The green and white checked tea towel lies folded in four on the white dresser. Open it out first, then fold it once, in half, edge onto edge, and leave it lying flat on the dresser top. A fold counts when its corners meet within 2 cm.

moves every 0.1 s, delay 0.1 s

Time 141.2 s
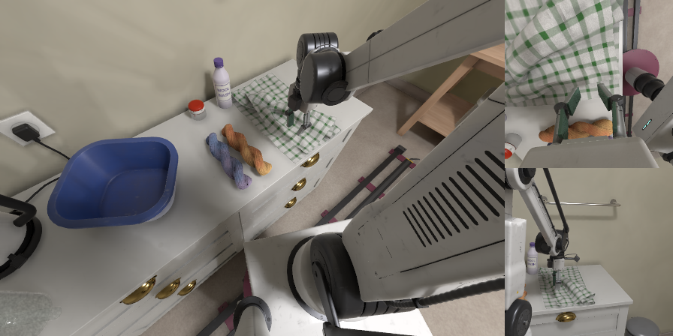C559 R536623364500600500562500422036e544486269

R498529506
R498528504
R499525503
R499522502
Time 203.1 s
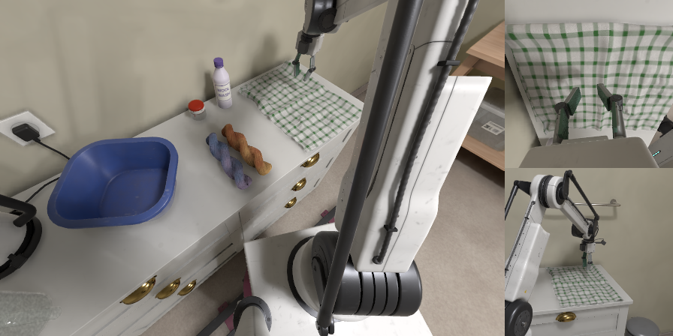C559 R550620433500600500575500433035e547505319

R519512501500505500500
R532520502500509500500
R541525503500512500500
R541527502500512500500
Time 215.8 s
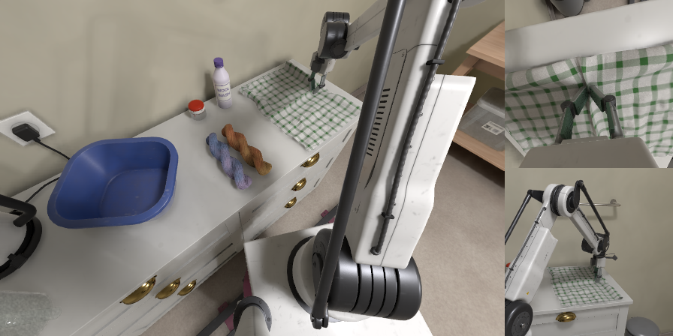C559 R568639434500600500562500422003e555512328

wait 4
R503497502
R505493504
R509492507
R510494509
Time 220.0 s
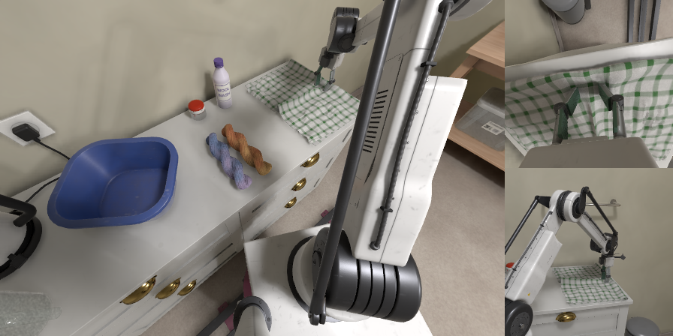C559 R578638442500600500562500422039e559518333

R500500500500500500503
hold
R500499500
R500490500
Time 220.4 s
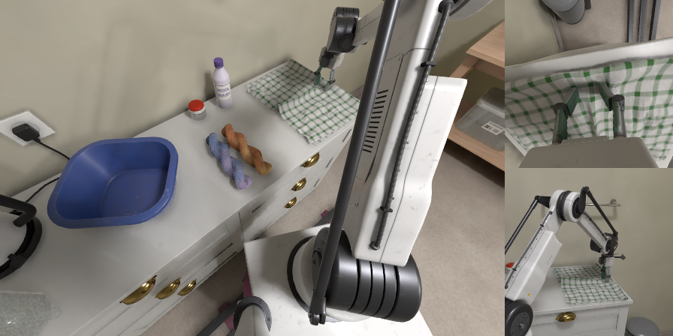C559 R578638442500600500562500422042e559518333

R498480499500500500505
R492469493
R483465486500500500504
R469472475
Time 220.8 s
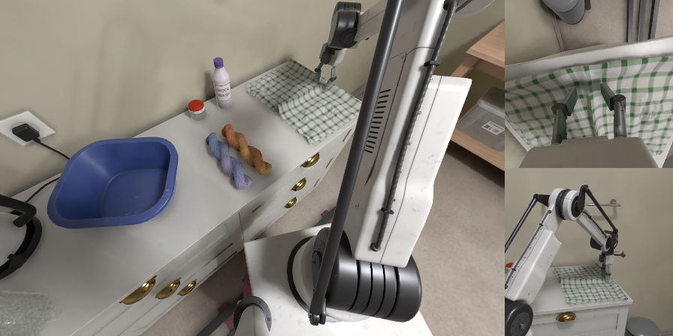C559 R577634441500600500562500422047e558515331

R458483465500500500503
R450493459
R446498456500500500503
R445500455
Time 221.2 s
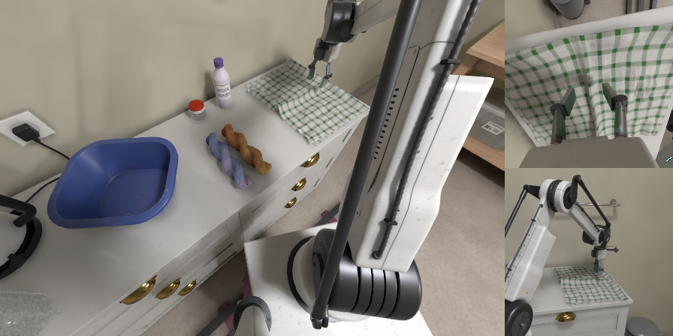C559 R566627432500600500562500422055e553507322

R445501454499500500503
R447500455
R450500458
R458500465
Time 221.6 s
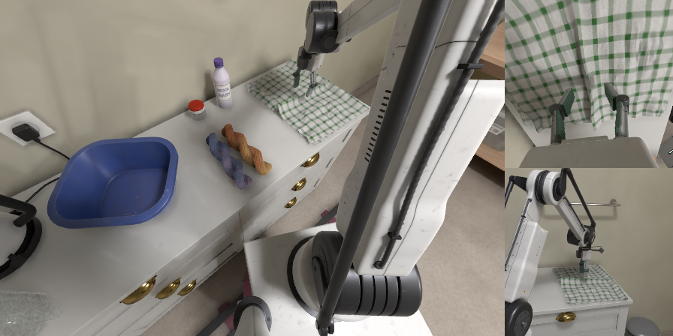C559 R549627418501600500562500422061e546500312

R468500474
R481501484
R490500492500500501500
hold
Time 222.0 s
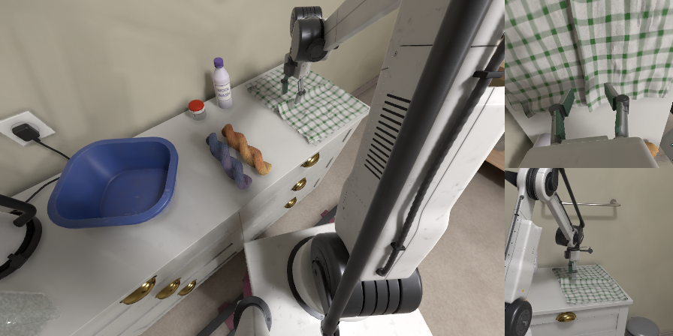C559 R537627409501600500562500422061e543497306

R499500499
hold
hold
R498509495
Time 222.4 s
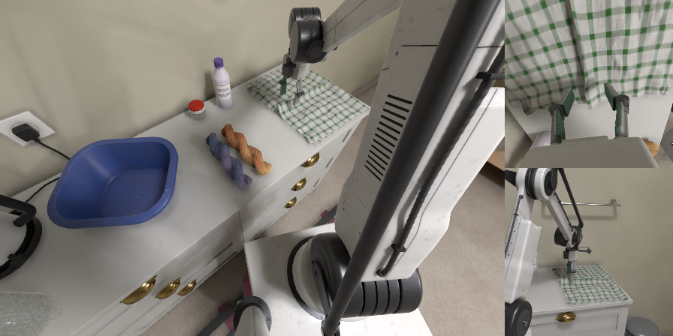C559 R536627408500600500562500422061e542497305

R496518491
R496524490
R497526492
R498525495
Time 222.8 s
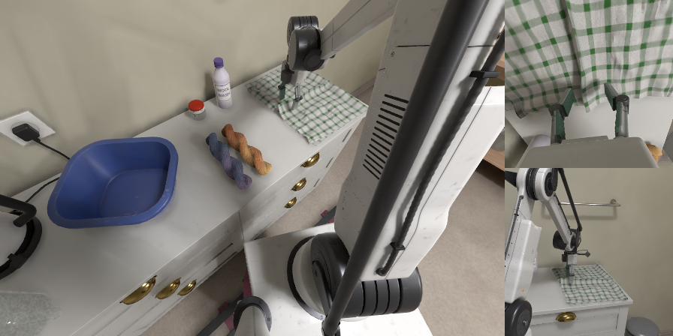C559 R535632406500600500562500422061e542497307

R498523497500500500509
R499516498
R499509499500500500517
R499504501
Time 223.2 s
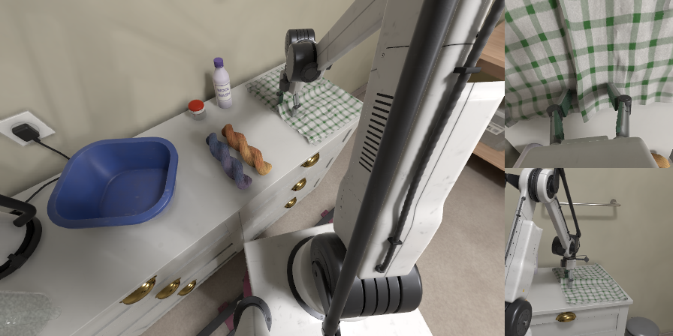C559 R535638405500600501562500422073e541499310

R499502501499500500508
R499502501
R499502501500500500510
R499502501
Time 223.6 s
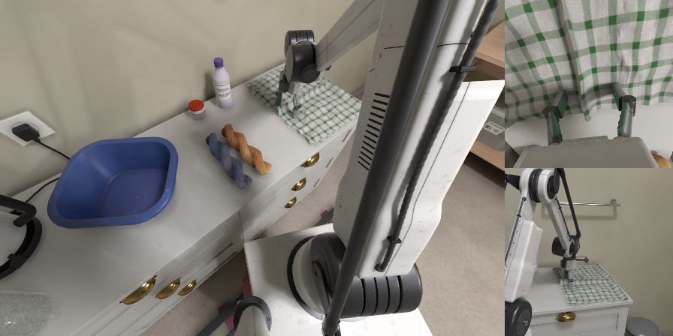C559 R535639405500600500562500422088e541500312

R499502501500500500510
R499502501
hold
hold
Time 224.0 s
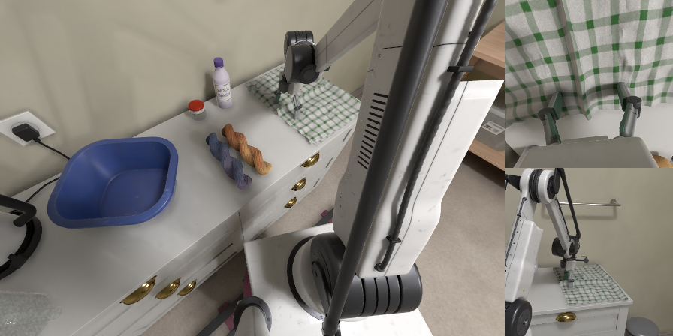C559 R534640405500600500562500422102e541500312

hold
R500501501
R499501500
R497501498
R494501495
R491501494
R490500493
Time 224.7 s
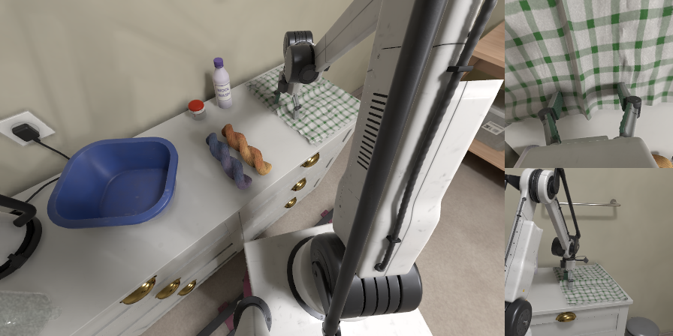C559 R534640405500600500562500421102e541500312

R491492495
R492482498500500500490
R485474506500500500490
R474472514500500500469
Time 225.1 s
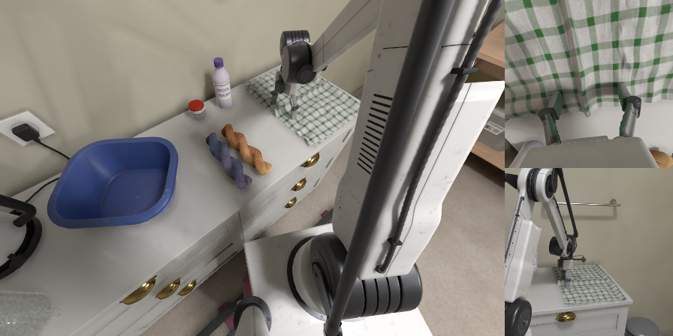C559 R531638403500600500562500422099e540499310

R461480524
R450489532500500500463
R445497536
R445500537500500500480
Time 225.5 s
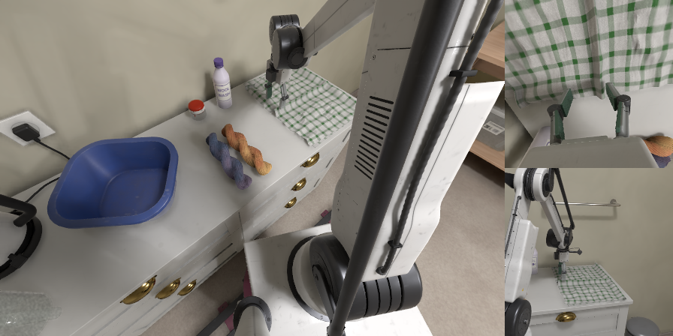C559 R521631409500600500562500422059e537499310

R453501531
R463502525
R476501515
hold
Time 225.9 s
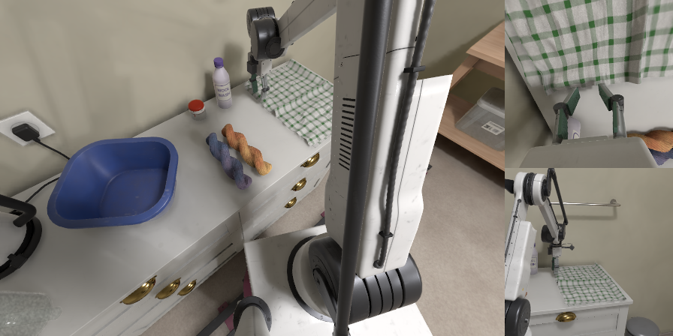C559 R505631420501600499562499422040e530505317

R495500503
R499500501
hold
hold
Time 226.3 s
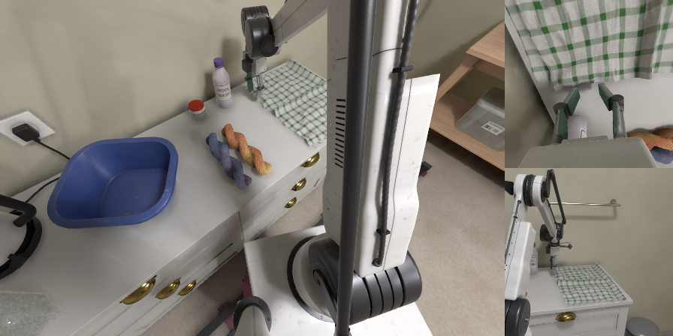C559 R502631422501600500562499422040e529506319

R496501508500500500493
R491501516500500500484
R487504523
R486506524
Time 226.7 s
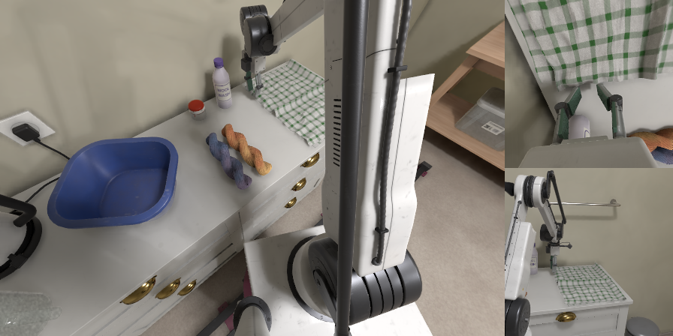C559 R501631425500600500562499422028e528507320

R490511518
R493516512
R497518506
R498519503
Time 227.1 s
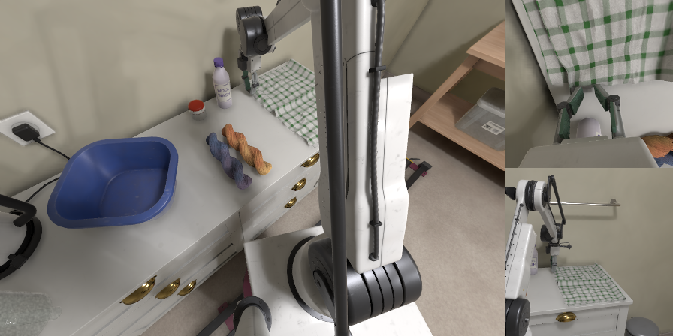C559 R497635430501600500562499422024e526511325

R497514505
R496508508
R494503511
R493501513
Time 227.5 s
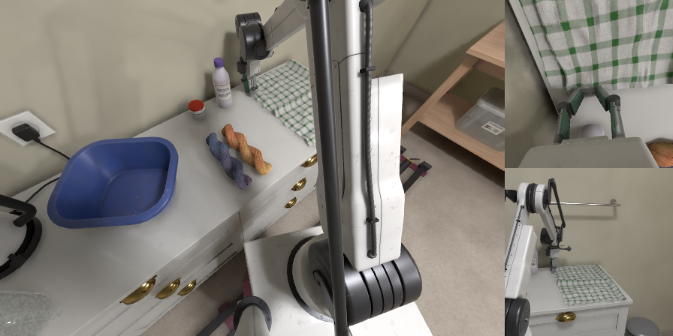C559 R496639432501600500562499422024e525514328

R493501513
R493502513
hold
R497501506
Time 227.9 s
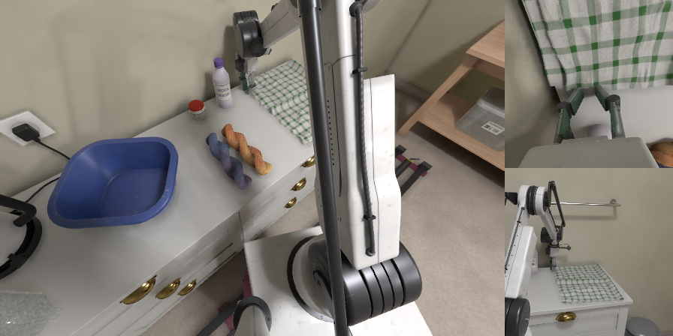C559 R494639436501600500562499422024e524517331

hold
hold
hold
hold
R503502495
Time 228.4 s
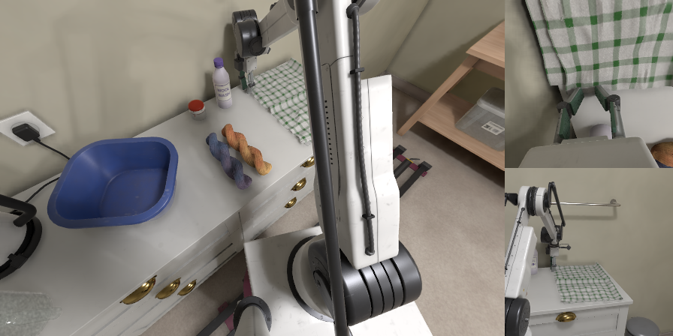C559 R494639437501600500562499422024e524517331

R506502490
R508501486
R509501484
R509501484
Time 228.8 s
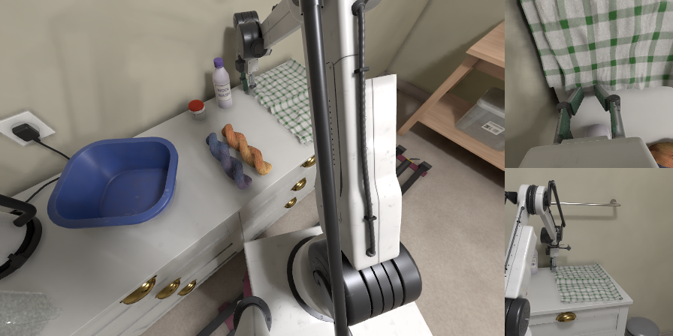C559 R495639434501600500562500422023e524516330

R509500485
R507492490500503500500
R505483495500506500500
R506476500500511500500
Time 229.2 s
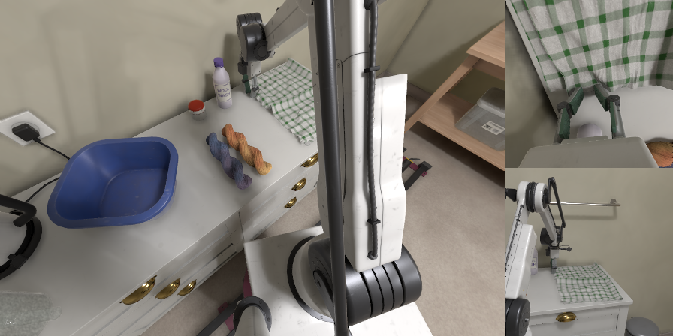C559 R498638430500600500561500421024e526513327

R507474504500516500503
R507480505500522500500
R506487506500528500500
R506493505500532500500
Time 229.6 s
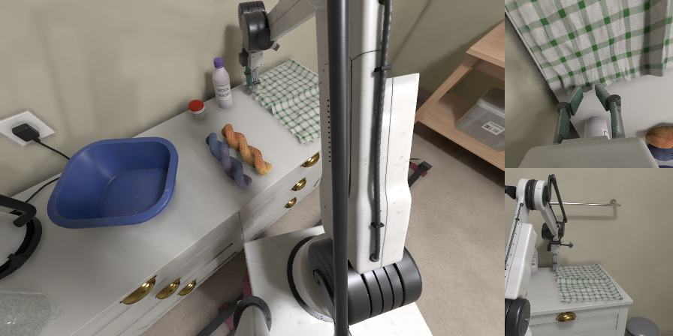C559 R500630431500600500546500411026e527510324

R507496506500535500503
R507497506500535500500
R508498506500536500500
R508499506500536500500
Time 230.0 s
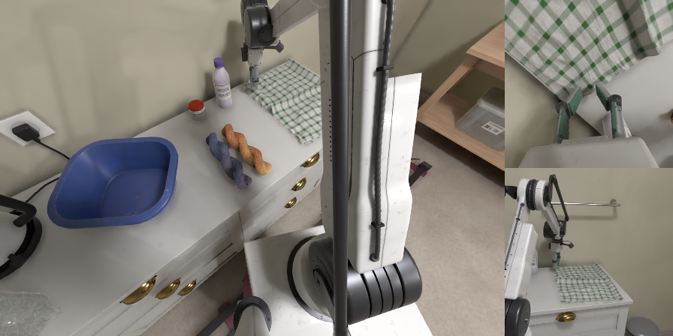C559 R501629432500600500515500401029e528510324

R508500506500536500503
R508500507500535500500
R508500507500535500500
R508500507500535500500
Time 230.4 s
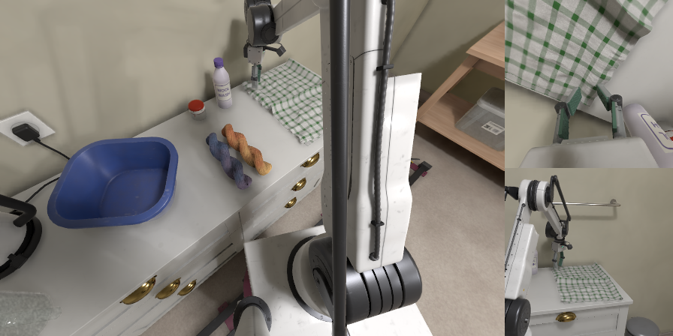C559 R504629435500600500472500404032e529511325

R508500507500536500503
R508499507500535500500
R508499506500532500500
R506499505501527500500
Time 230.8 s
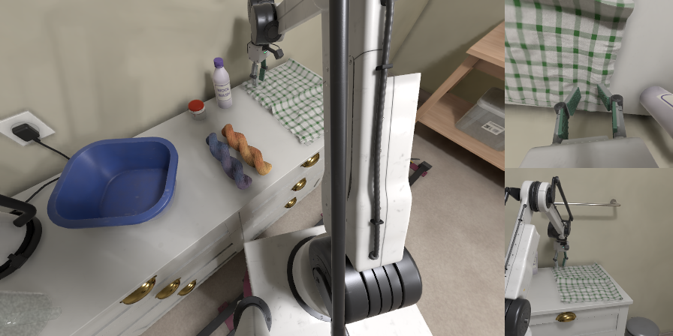C559 R507629437500600500438500422036e530512327

R505500504501520500500
R503500503500513500500
hold
hold
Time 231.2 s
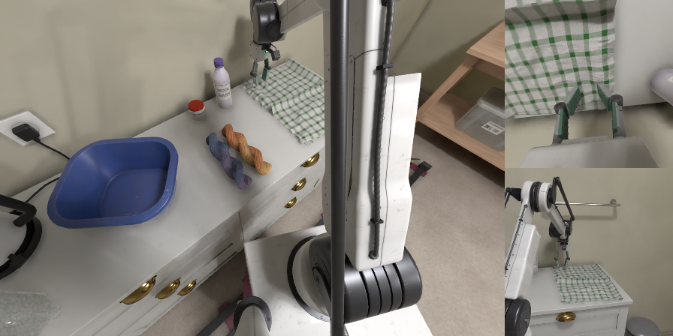C559 R508628438500600500422500437036e531512327

hold
hold
R495502504505500504500
R489503508511500508500
R485506511516500512500
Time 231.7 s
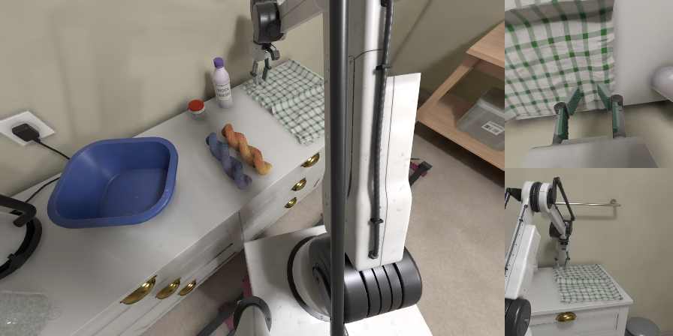C559 R508629438499600501421500438036e531512327

R484508513518500514500
R486513511515500512500
R490517508510500508500
R494520505
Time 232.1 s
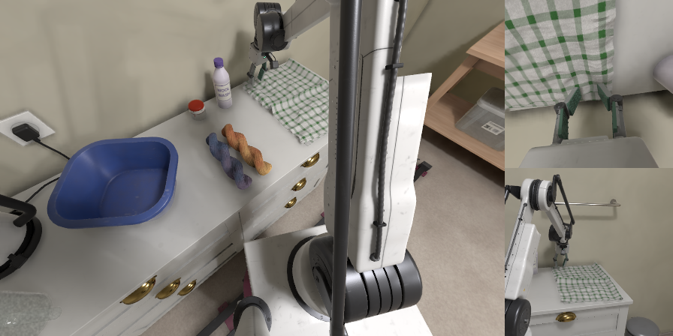C559 R503631442486598517421500438036e532510325

R498521503
R499515501
hold
hold
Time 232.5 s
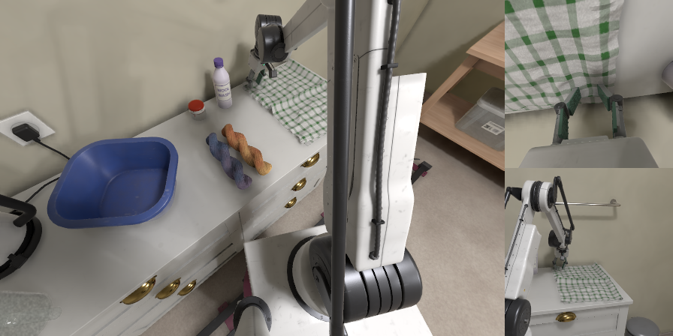C559 R502637443483596522421500438036e532512327

hold
hold
R501501500500500500494
R501501501500500500490
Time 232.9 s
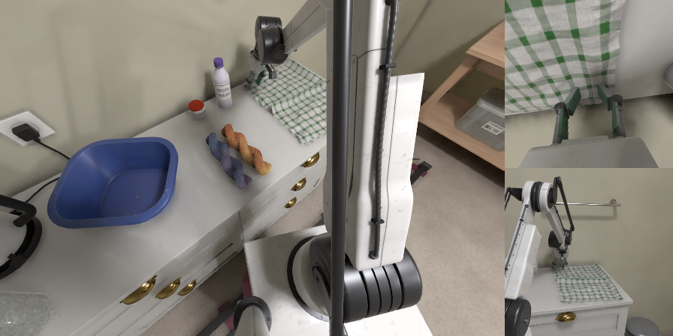C559 R502638443483596522422500438035e532512327

R502501501500500500490
R502501501500500500490
R502501501
R501501502500500500492
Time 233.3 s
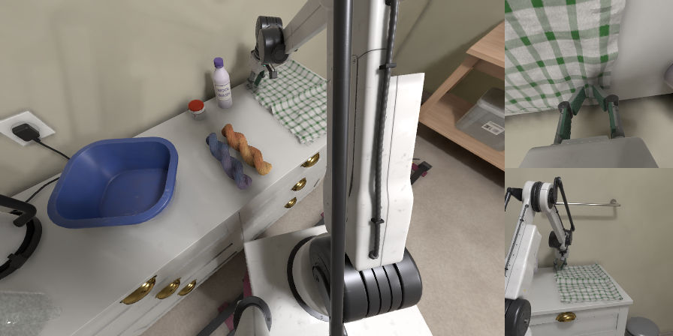C559 R502638443483596522422500438016e532512327

R501500502
R501500502500500500495
R502500501
hold
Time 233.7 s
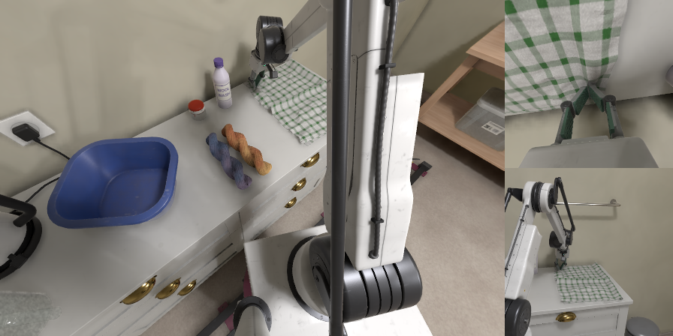C559 R503638444483596522422500438003e532512328

hold
hold
R500500500500500500490
hold
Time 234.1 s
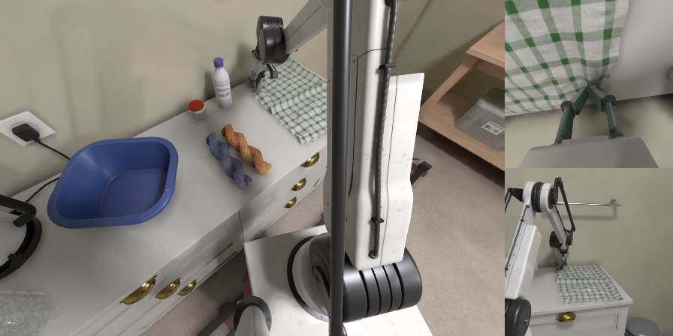C559 R503638444483596522422500438003e532512328

hold
R500492504502500501500
R499486508504500503500
R498485514506502505500
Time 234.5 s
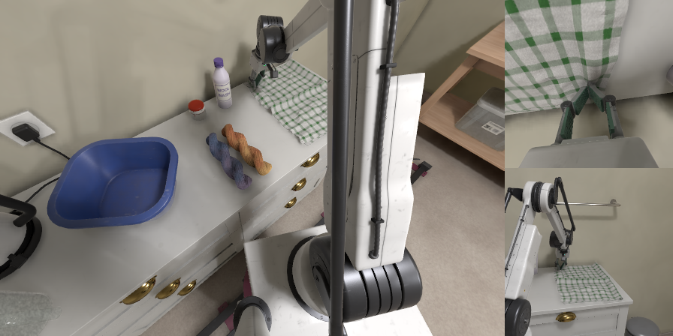C559 R503637445482596522421500438003e532512327

R496490518507503506500
R496495516506503504500
hold
R499499504502501501500
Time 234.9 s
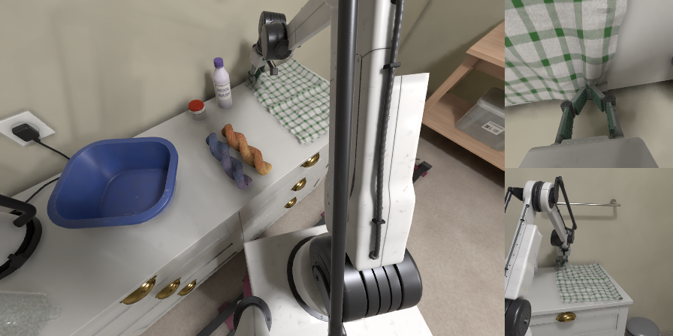C559 R502634449478593529420500440003e533511327

hold
hold
hold
R499505501
R499510501
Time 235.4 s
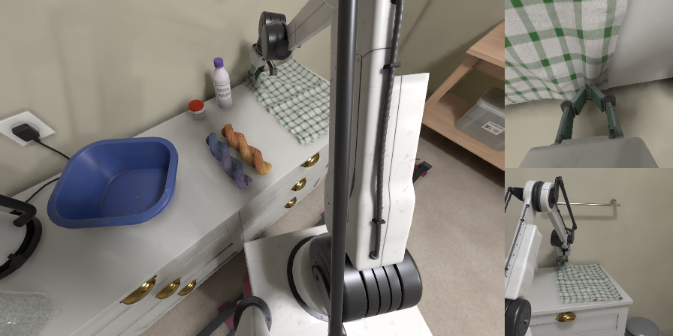C559 R502633450478593530420500441003e533511327

R499513501
R499512501500500500510
R500508500500500500509
hold
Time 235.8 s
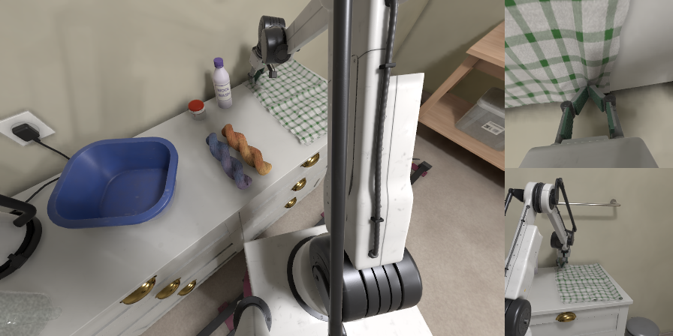C559 R502637450478593530420500441007e533513329

hold
R500500500500500500512
hold
hold
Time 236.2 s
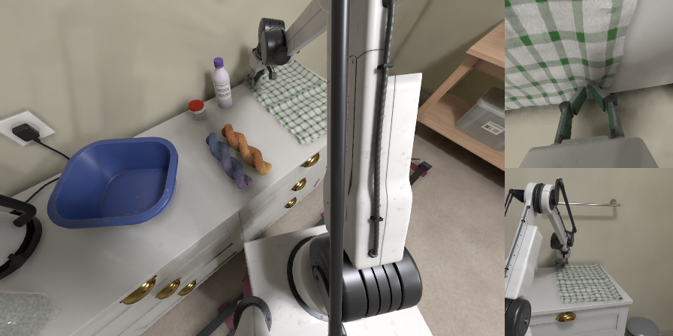C559 R502638450478593530420500441014e533513329

R500500500
R500500500500500500510
hold
hold
